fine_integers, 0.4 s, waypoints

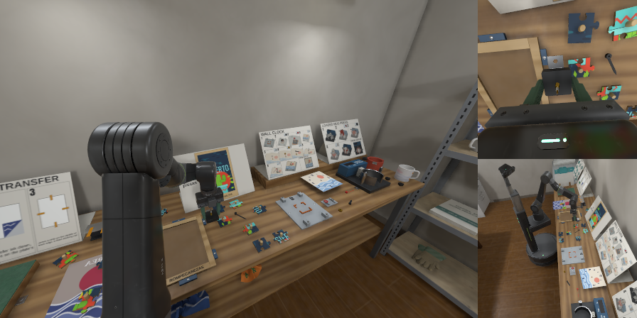R 357 -419 78, 0 0 -100, -43 -90 0, 55. Base. Camera -109 -71 633, 59 -68 -44, -76 -65 0
35738,-41921,7833,30654,-6871,42,5520,0,0,0

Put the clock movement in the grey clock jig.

35769,-41847,7873,30654,-6871,45,5129,-1979,-2723,1
